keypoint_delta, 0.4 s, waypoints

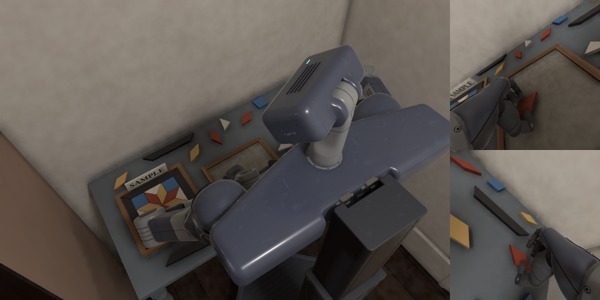R 334 1102 1033, 0 100 0, -62 0 78, 23, tips 16 20 107, 16 74 108, 6 43 74, -10 40 66, -21 39 60. L -21 1111 657, 11 99 6, 55 -1 -84, 17, tips 17 -25 107, 17 -70 108, 6 -45 63, -10 -43 56, -22 -41 51. Base. Camera 1133, -6 81 59, 100 8 0

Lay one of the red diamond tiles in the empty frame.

R500500500503500497498500504t500500500i500500500m500500500r500500500l500500500 L499508500494501514510501489t500492497i501508497m500500500r500500500l501501501 B500500500
